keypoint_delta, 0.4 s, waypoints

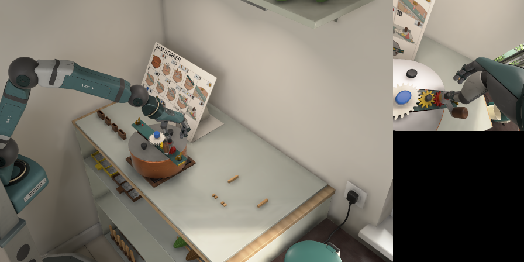R -118 1063 1259, 1 100 0, 99 -1 15, 30, tips 15 25 123, 24 70 125, 7 70 126. Base. Camera 1270, -2 64 77, 100 4 0

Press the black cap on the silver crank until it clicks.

R502504500497500498506499499t500498502i500500500m500501499 B500500500
